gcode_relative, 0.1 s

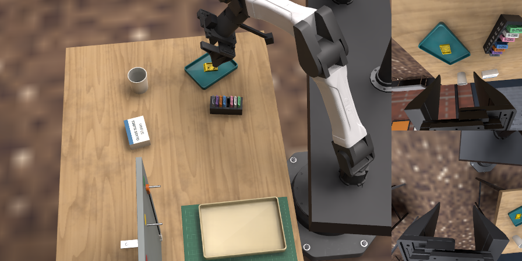R 272 -441 1015, 0 4 -100, 2 100 4, 75. L 425 -16 924, 58 10 -81, -16 99 1, 75. Camera 335 1003 2224, 8 -51 -86, -100 -8 -5

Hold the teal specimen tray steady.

T2 G91 G1 X-1.4 Y1.5 Z2.7 A0.0 B0.1 C0.2 S75.0
